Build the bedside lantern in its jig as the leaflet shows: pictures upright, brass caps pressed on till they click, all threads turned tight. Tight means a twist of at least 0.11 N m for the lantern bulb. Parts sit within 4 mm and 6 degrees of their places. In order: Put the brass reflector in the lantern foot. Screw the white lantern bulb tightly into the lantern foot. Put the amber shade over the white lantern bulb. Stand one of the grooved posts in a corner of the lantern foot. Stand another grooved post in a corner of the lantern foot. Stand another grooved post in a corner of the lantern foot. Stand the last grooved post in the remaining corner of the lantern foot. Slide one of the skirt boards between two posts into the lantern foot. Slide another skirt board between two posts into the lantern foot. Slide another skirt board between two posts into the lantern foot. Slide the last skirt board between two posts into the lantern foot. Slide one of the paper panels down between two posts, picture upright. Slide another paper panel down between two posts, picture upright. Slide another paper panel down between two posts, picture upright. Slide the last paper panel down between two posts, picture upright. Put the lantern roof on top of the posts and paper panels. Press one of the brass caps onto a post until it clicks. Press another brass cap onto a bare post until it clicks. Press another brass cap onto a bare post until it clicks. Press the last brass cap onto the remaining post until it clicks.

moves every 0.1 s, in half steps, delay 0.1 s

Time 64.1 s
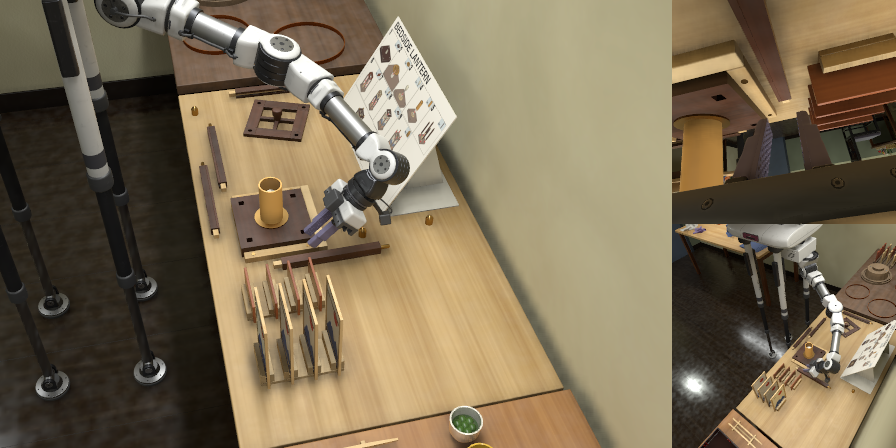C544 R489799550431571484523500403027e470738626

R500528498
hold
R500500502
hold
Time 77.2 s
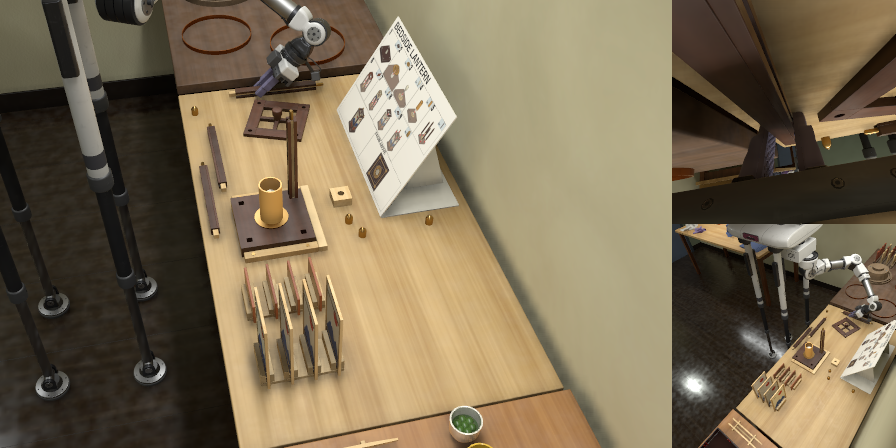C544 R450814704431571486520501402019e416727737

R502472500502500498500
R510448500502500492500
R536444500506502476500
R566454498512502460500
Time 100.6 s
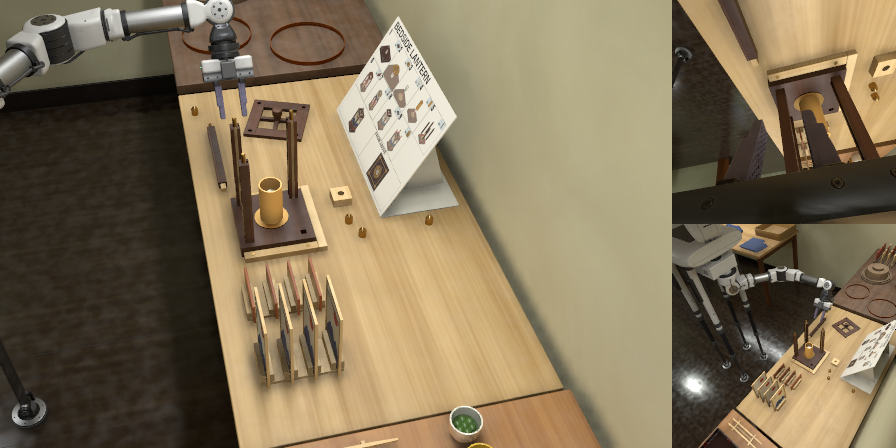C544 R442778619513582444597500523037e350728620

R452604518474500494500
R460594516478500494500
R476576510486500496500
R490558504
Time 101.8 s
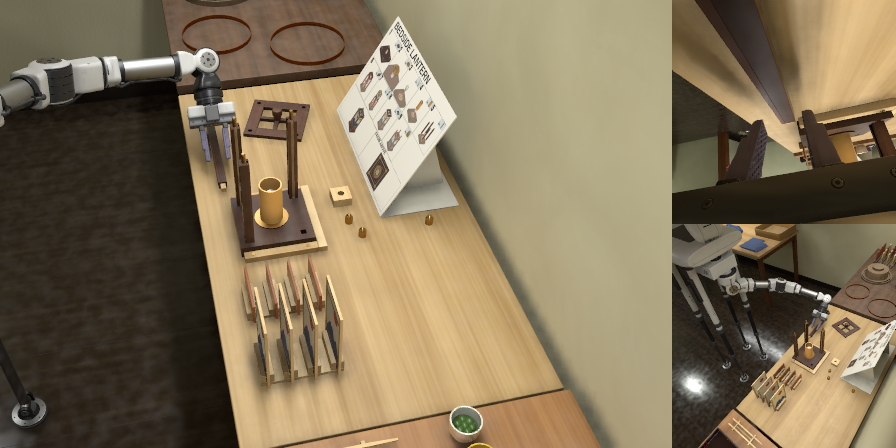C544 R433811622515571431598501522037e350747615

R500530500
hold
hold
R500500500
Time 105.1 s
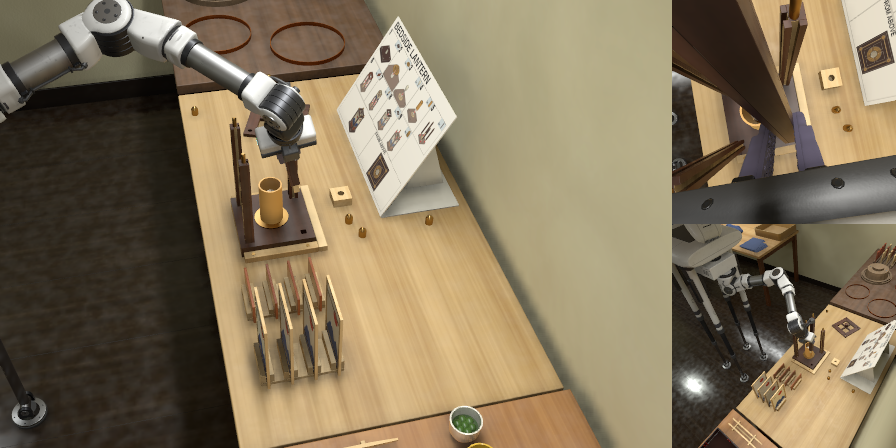C544 R479768572499585552596486524019e401697580

R518598480520498502500
R510578488512498500500
R504556494
R500530500
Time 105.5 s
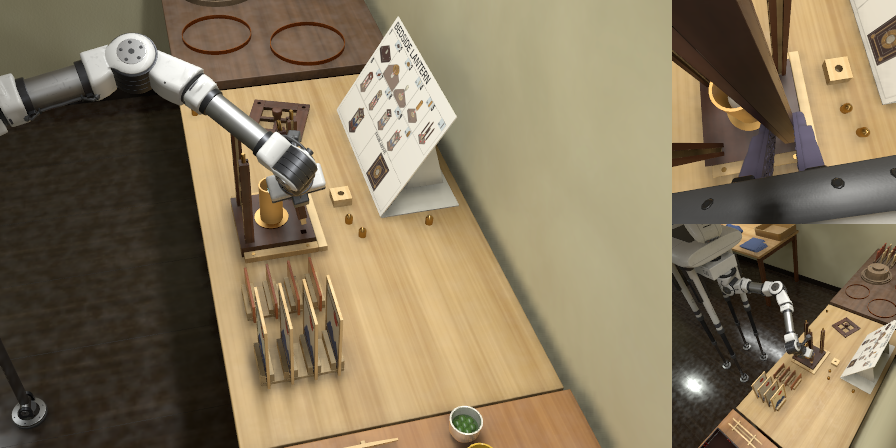C544 R482786568498580561596485524019e407708572

hold
hold
hold
R500500498
R502504496500500502500
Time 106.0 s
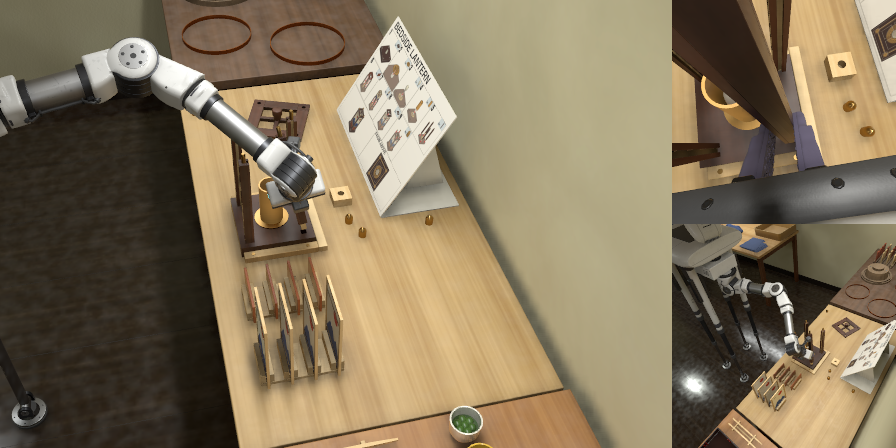C544 R482787568498580560596485524019e407708572

R502508494
R502510494500500502500
R500508498
R500508502
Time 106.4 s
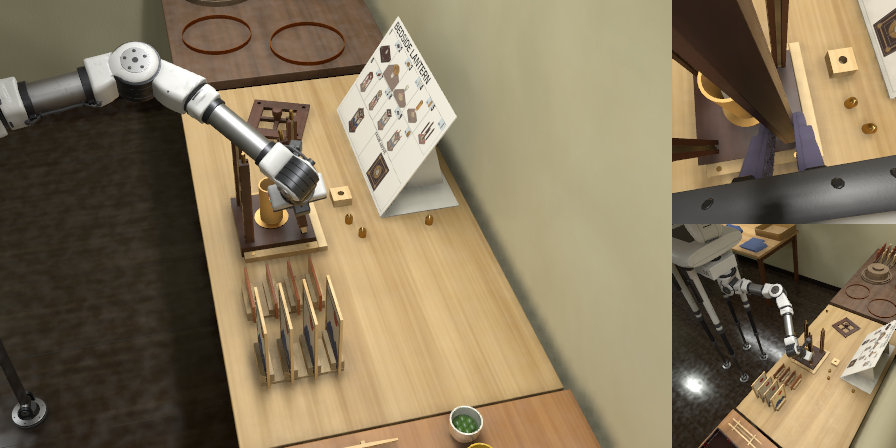C544 R482789567497580560596486524019e408710571

R500508506
R502508508
R500506508
R500500500
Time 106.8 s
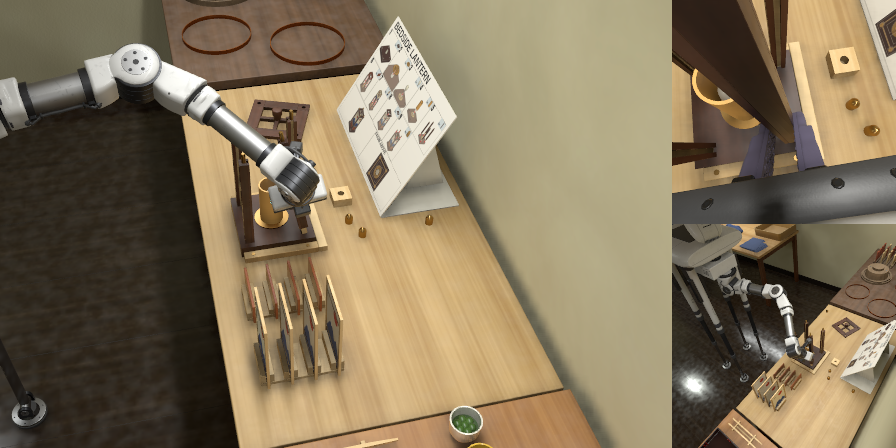C544 R482790569497580560596486524019e408711571

hold
hold
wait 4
R498500502
hold
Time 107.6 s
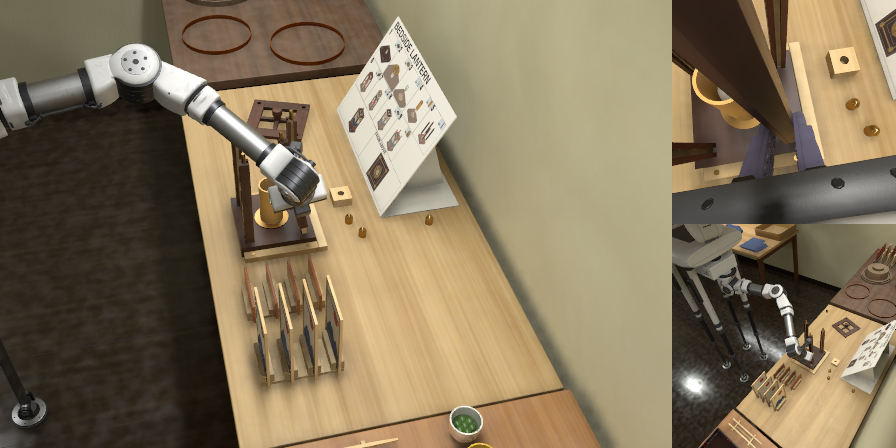C544 R482790569497580560596486524019e408710571

R496500504
R494500506
R494500506
R496502506502498502500
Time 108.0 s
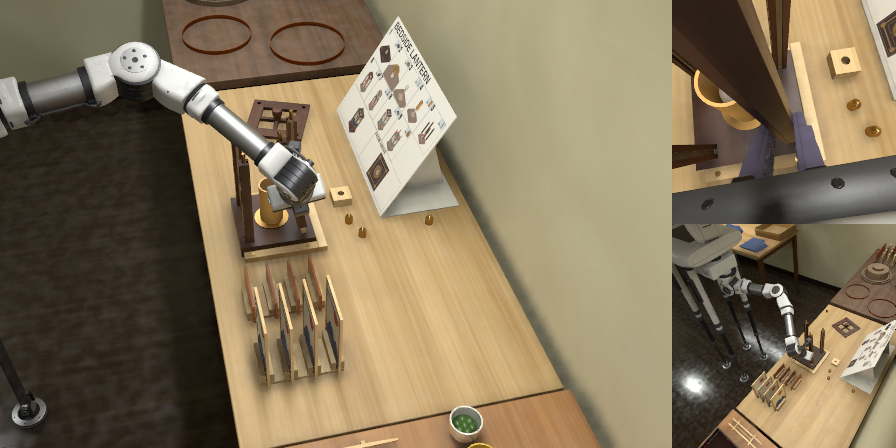C544 R481790569498580560596485524019e407710573

R498502504504498508500
R500504500508500512500
R504506496510500514500
R508508494512500518500
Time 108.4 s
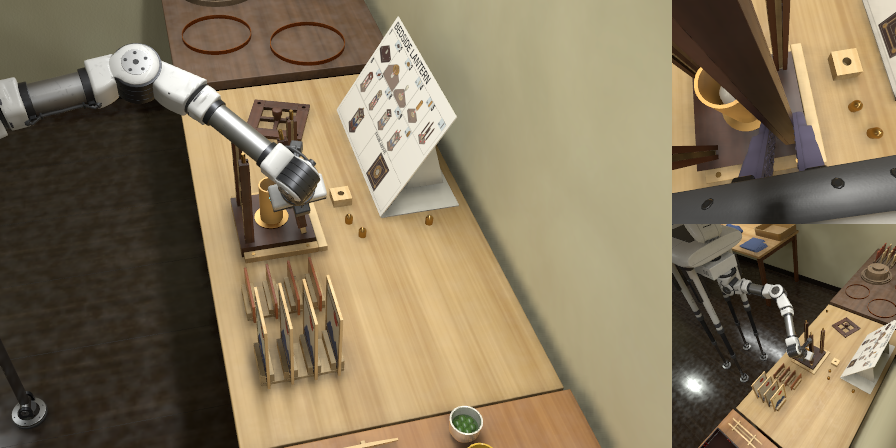C544 R482790569494578562597489523019e410712568

R514510490514500522500
R514510488514500522500
R508506492508500514500
hold
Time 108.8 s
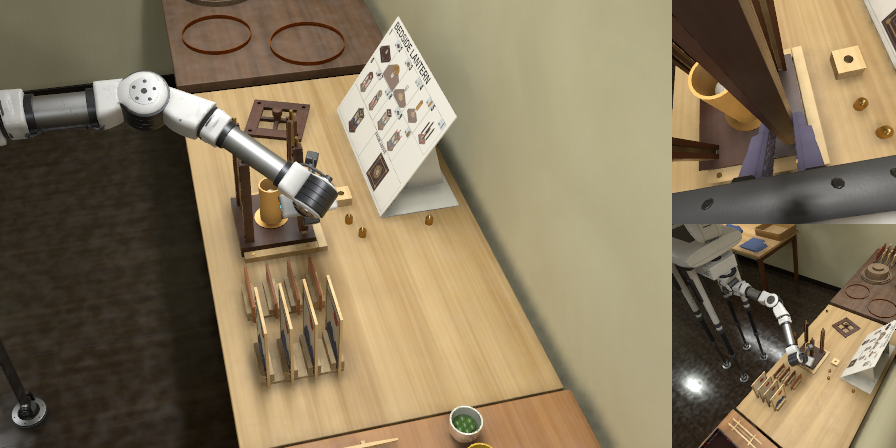C544 R485792567483571569597500523019e414719554

R500500498
hold
hold
R500506498
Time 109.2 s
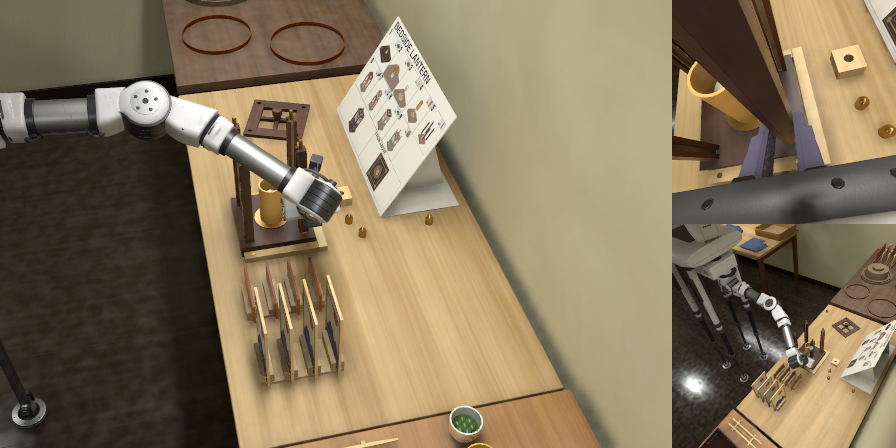C544 R485792567483570569597501523019e414719554

R500514498
R500514498
R500510498500500500521
R500506498
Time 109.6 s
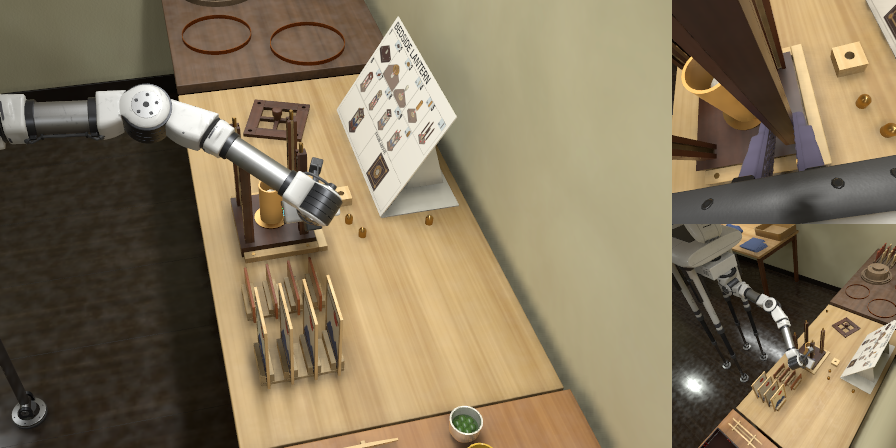C544 R485794567483570569597501523019e414721553

hold
hold
hold
hold
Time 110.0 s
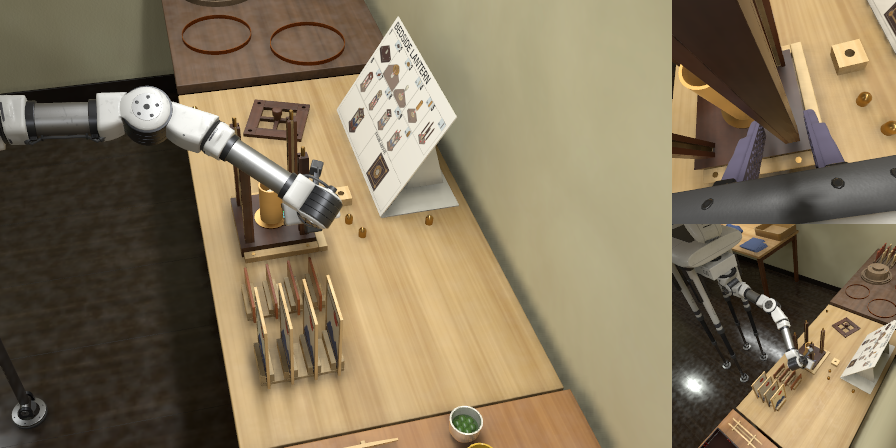C544 R485794567483570569597501523040e414721553

R502498496
R506486474
R510474450498500500500
R508470430486500496500
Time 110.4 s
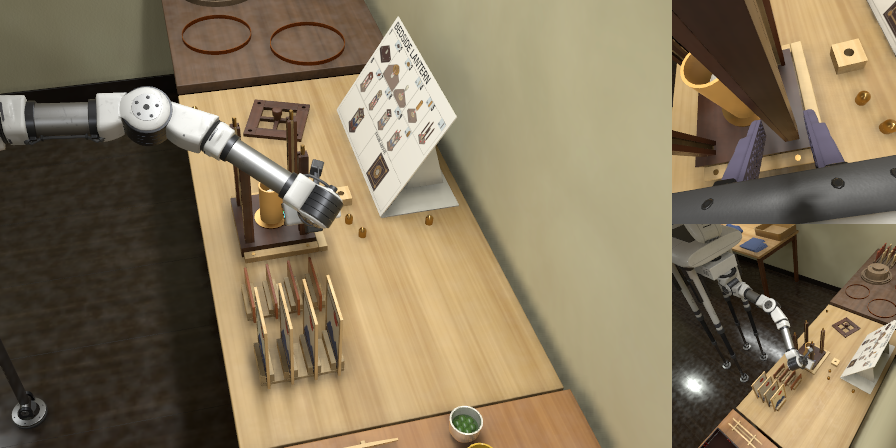C544 R486792563483571569597501523040e415720549

R502474420474500494486
R494482418460500490500
R486494416448500488500
R482494414442498486500
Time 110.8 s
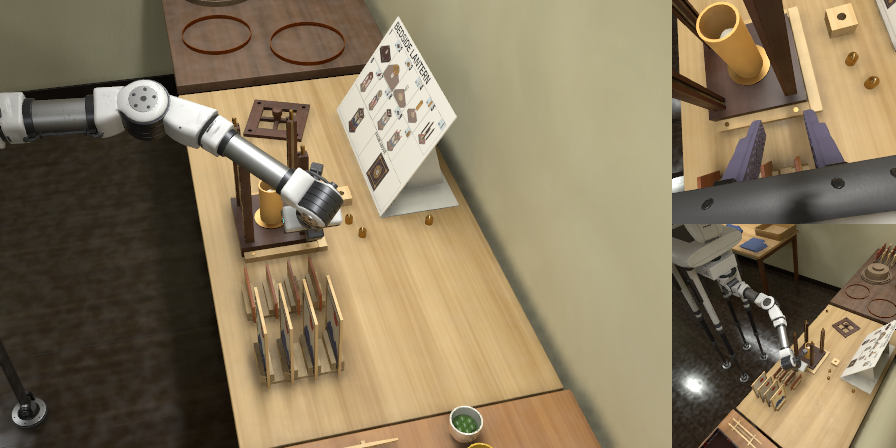C544 R486788546488585551597500523036e414714556

R482494414442498486500
R484498416444500486500
R486506424448500488500
R490520450464500492500
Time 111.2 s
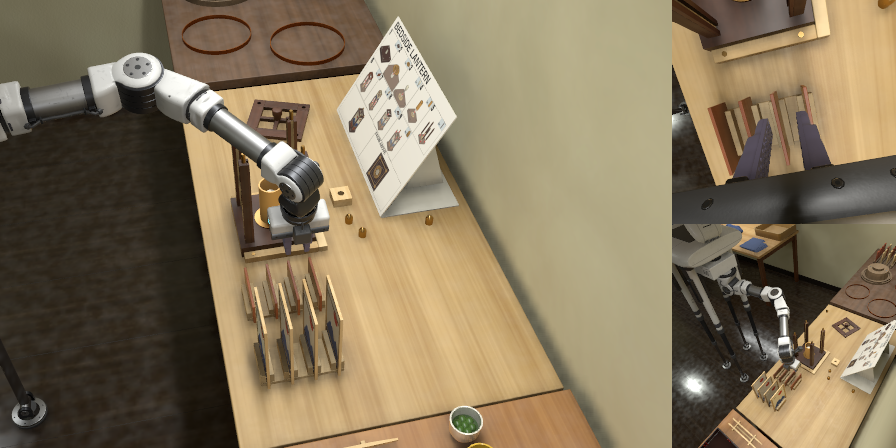C544 R482788527497599513597500523026e408714571

R496532476482500496500
R498526492
hold
R500502500
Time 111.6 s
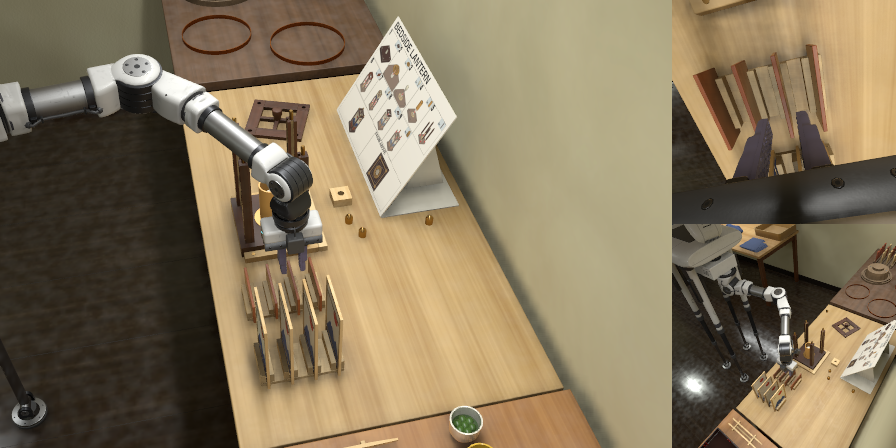C544 R481793523500600501597500523026e407718573

hold
R500504500
R500516504498500502500
R502532508
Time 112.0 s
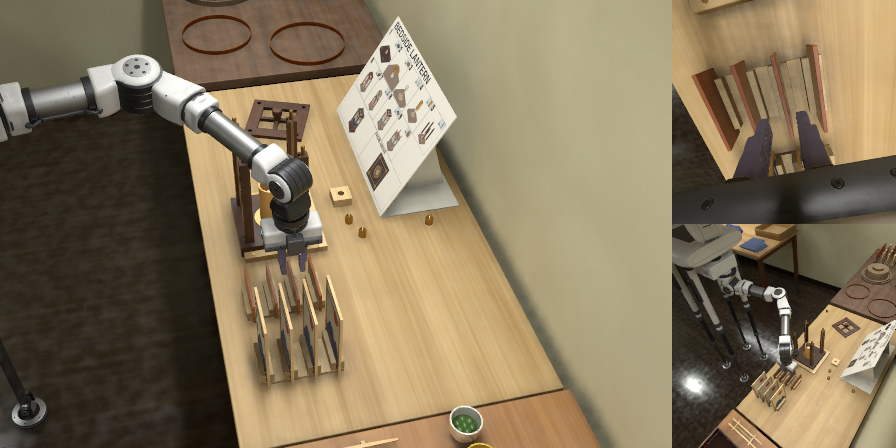C544 R481793523500600500597500523026e407719573

R502542508
R500542504
R500538502
R500532502500500500474
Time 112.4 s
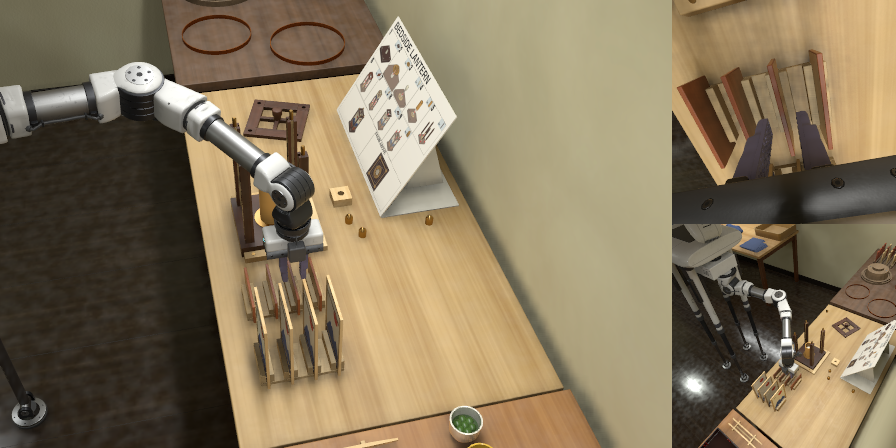C544 R481802524499600499597501523026e408723572

R500520500
hold
hold
hold
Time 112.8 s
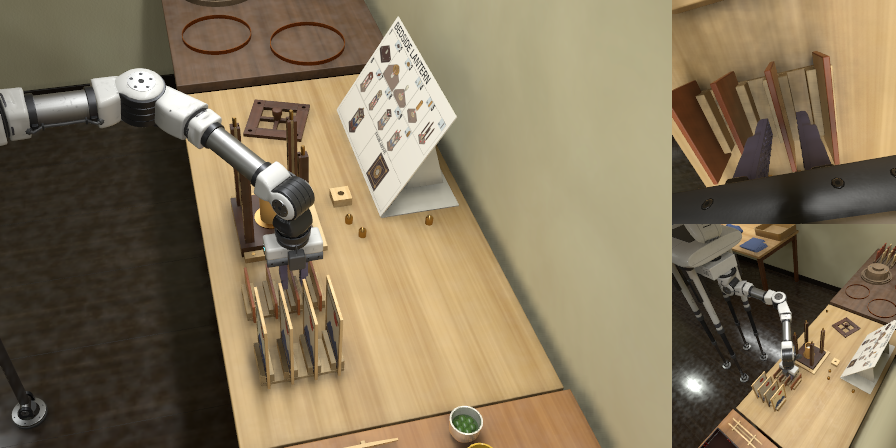C544 R481806524499600499597501523019e408725572

hold
hold
hold
R500494500
R500470500
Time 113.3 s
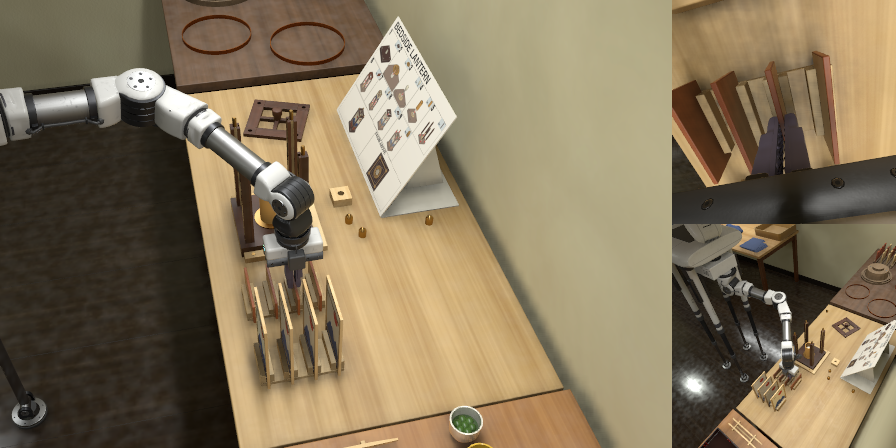C544 R481805524499600500597501523004e408725572

R500442502
R496418506
R494402510
R490390516502500502500
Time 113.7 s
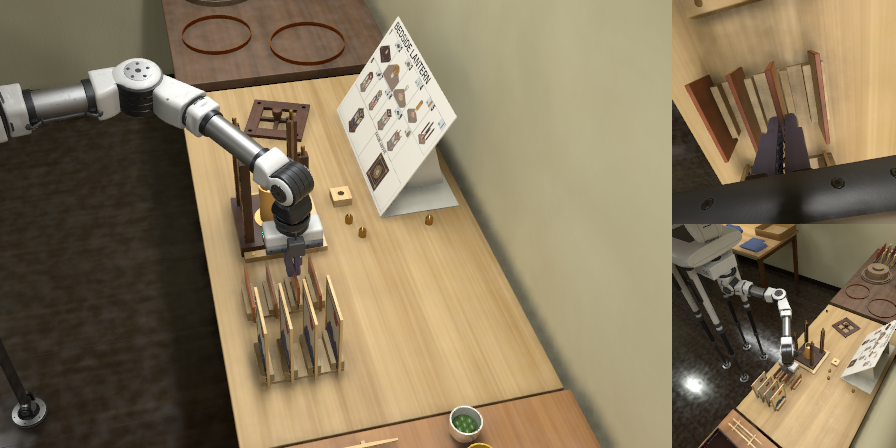C544 R481792525499600499597501523004e406716575

R488384520504500502500
R486380522
R486380522504500502500
R486380522
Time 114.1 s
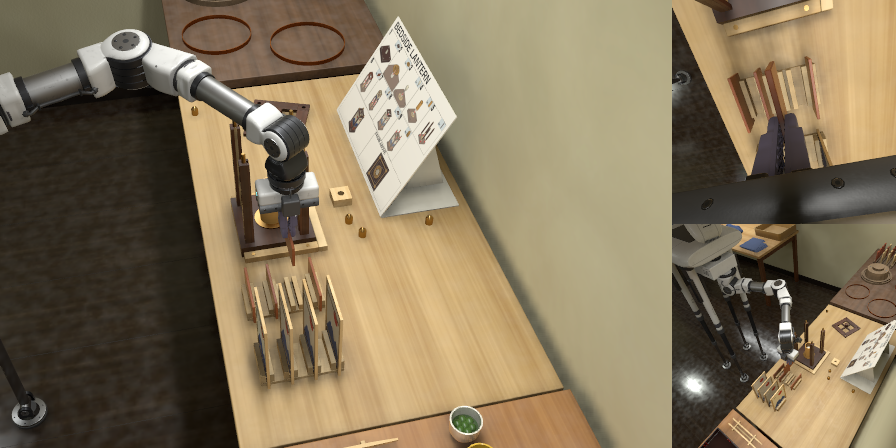C544 R478766529499600501597501523004e403702579

R486382524
R478394540504500500500
R466414558
R452446582504500502500
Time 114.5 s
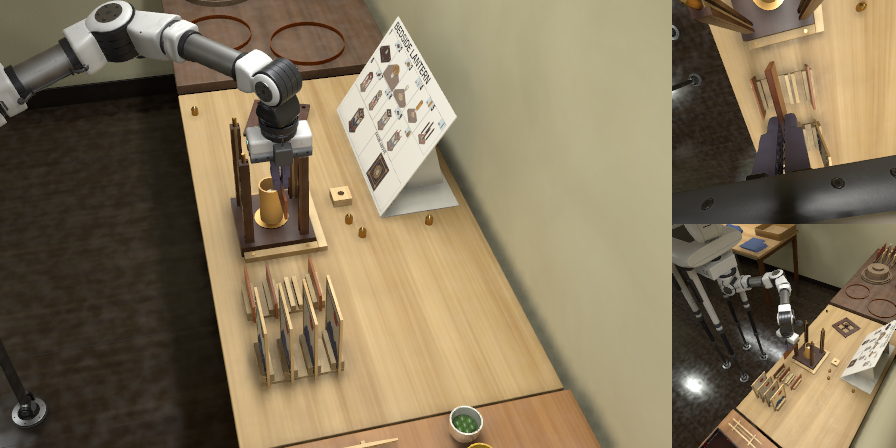C544 R474742536499600504597500523004e397690583

R442472600504500502500
R438480604
R440476604502500502500
R442478600504498502500
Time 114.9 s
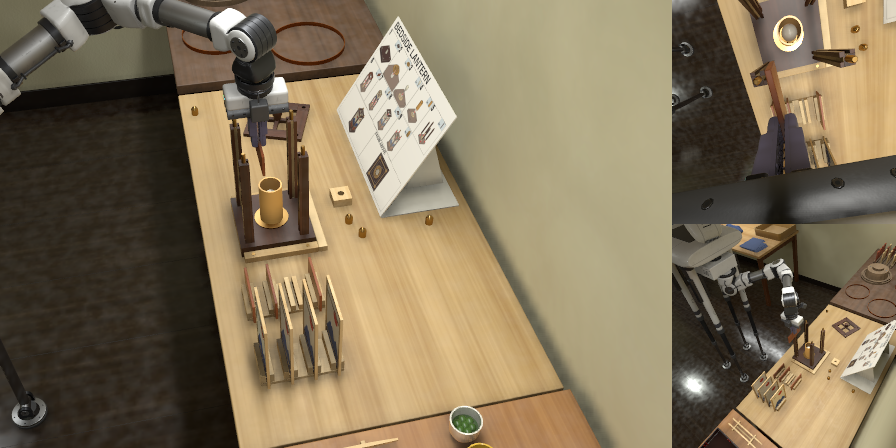C544 R462735557499600505597500523004e381686598

R448490588
R468512556
R488530524
R498526506
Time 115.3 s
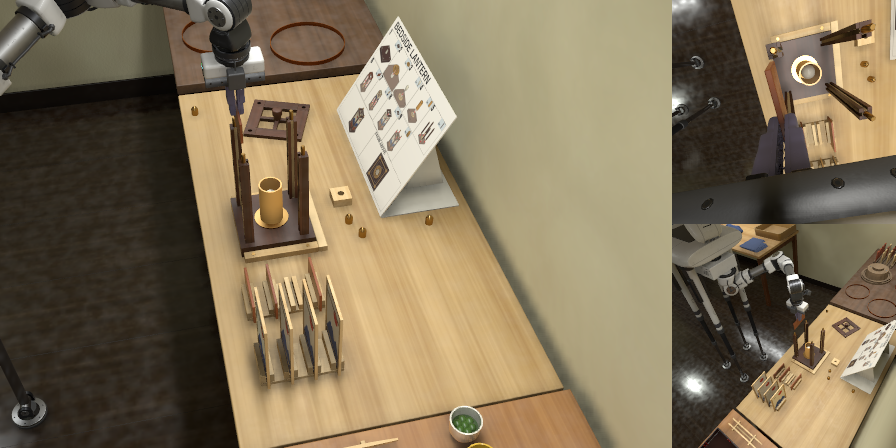C544 R453734572498600507597500524004e372686606

hold
hold
hold
hold
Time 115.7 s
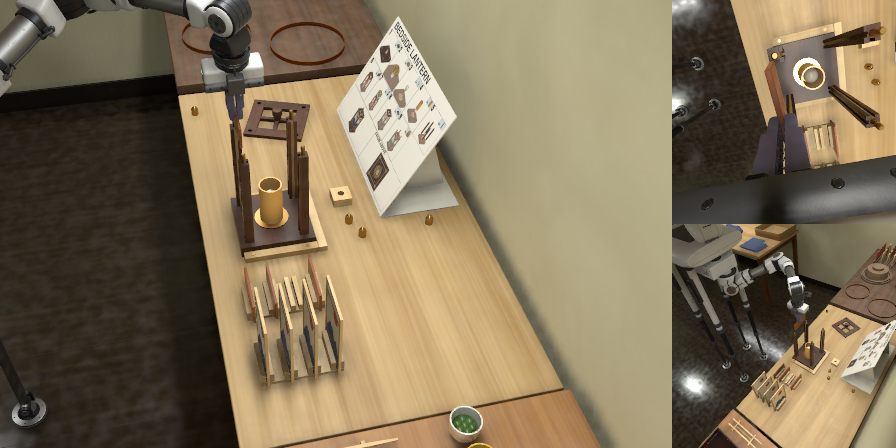C544 R452737573498600507597501524004e372687606

R502504500502502500500
R502508500502502498500
R502512498502502498500
R500512500
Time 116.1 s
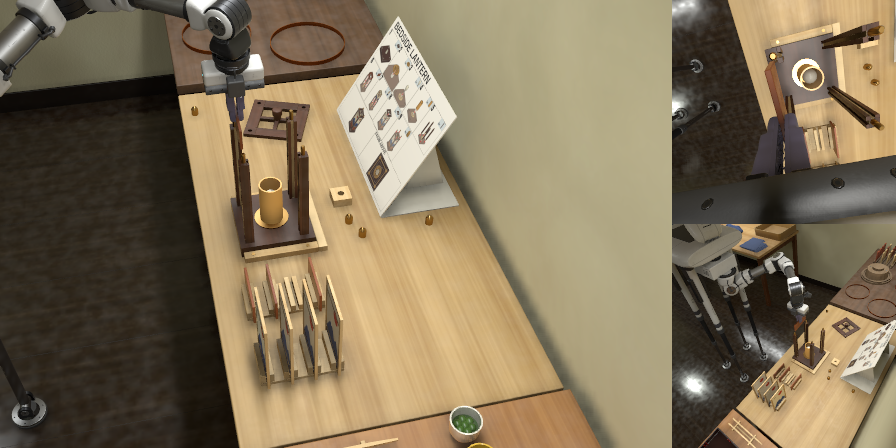C544 R453738573499600508597499523004e372687606

R500512500
R500512500
R500512500
R500510502
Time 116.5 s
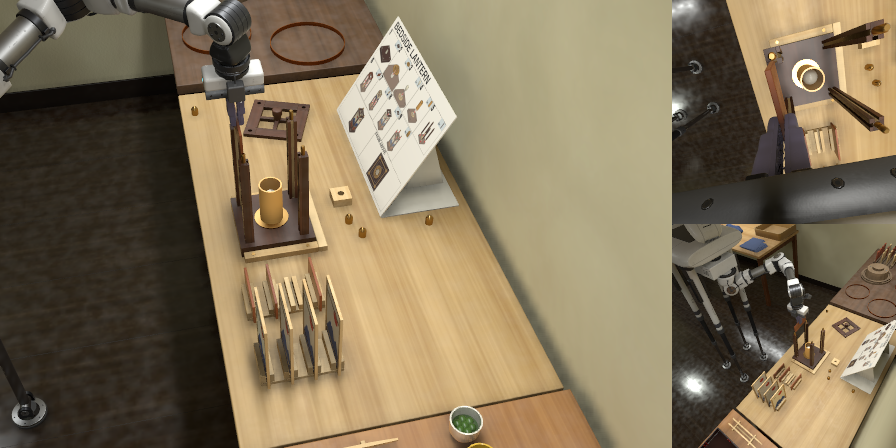C544 R453741573499600508597499523004e372688606

R500510502
R500510500
R500510500
R500510500
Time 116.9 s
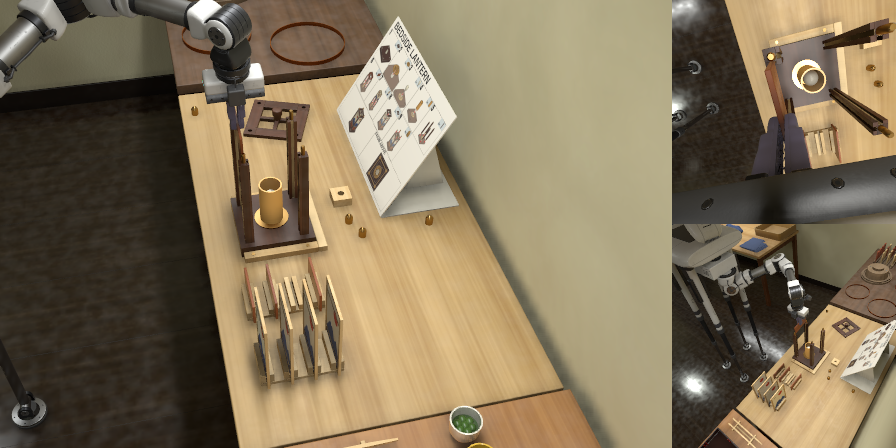C544 R453743573499600508597499523004e372690607

R500508500
R500508500
R500508500
R500506498
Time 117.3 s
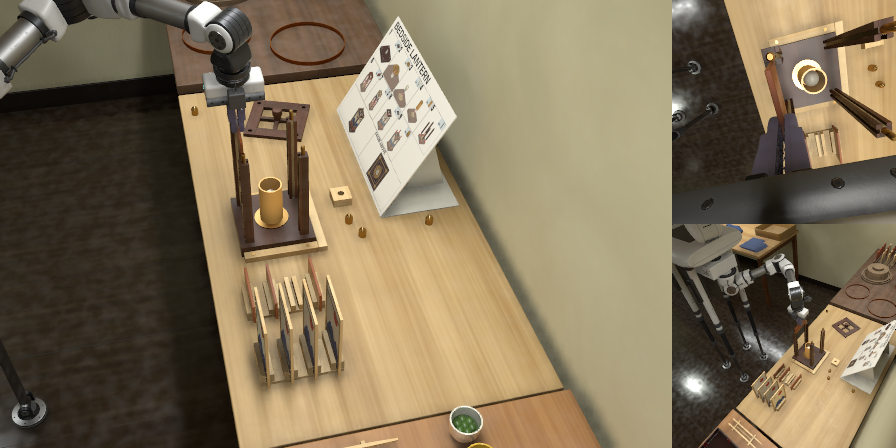C544 R453745573499600508597499523004e372690607

R502502496
R502504496
R500506498
R500508500
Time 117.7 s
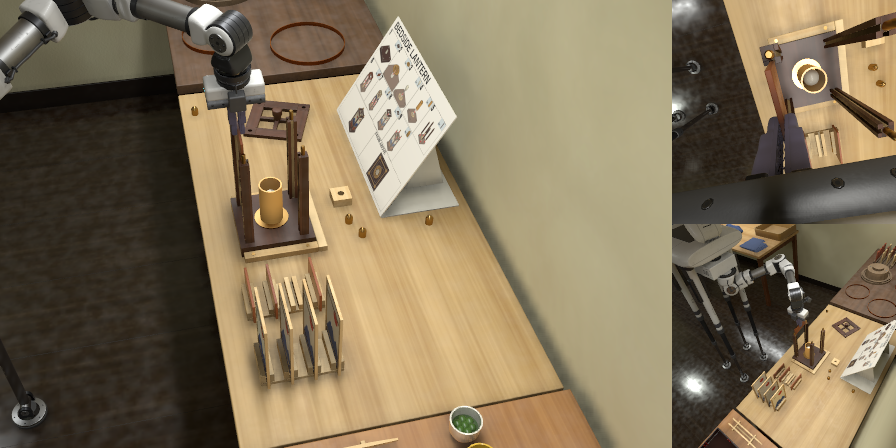C544 R453746572499600508597499523004e372691607

R500508500
R500508502496500500500
R498508504494500498500
R498506506494500498500
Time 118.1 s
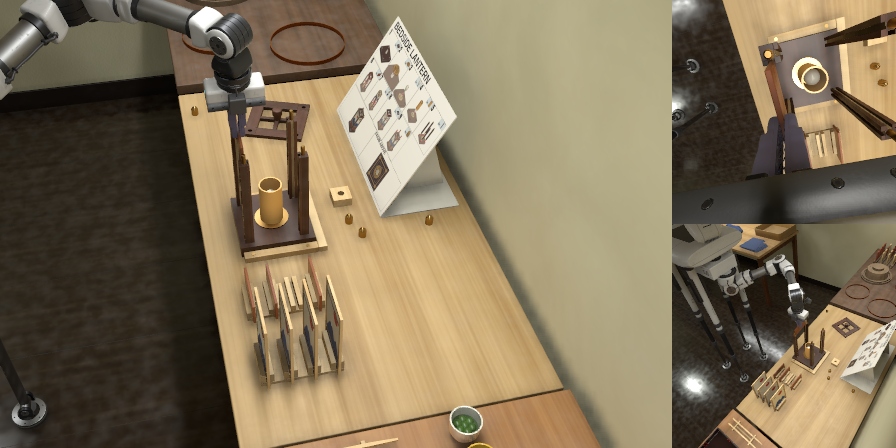C544 R453748573499600506597499523004e371692608

R500502502
hold
hold
R500524502496500500508
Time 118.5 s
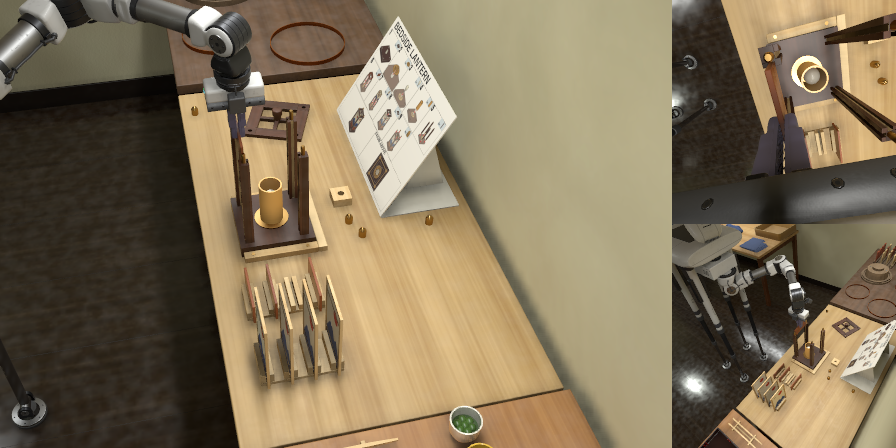C544 R453748573500600505597499523004e371693608

R500550504492500496500
R500570504496500490500
R500578502500500486500
R502586500502500484500
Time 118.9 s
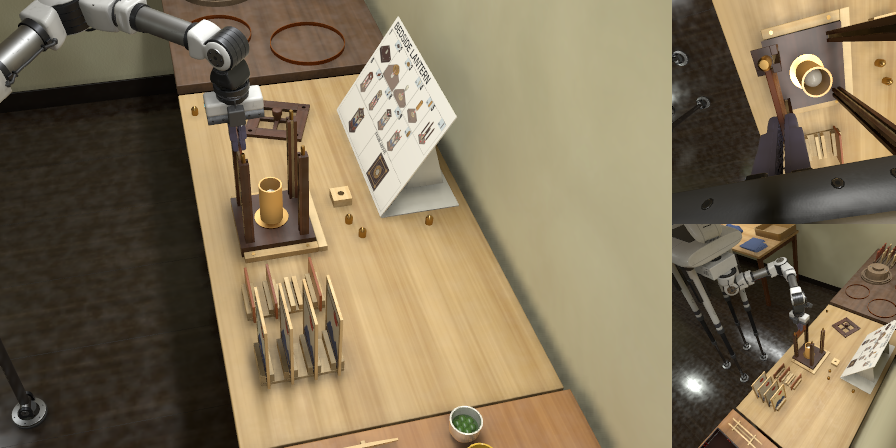C544 R453762574505600502597494523005e368700612

R502588500502500484500
R502594500502500488508e490552512
R502598502e496556508
R502596502500500498508
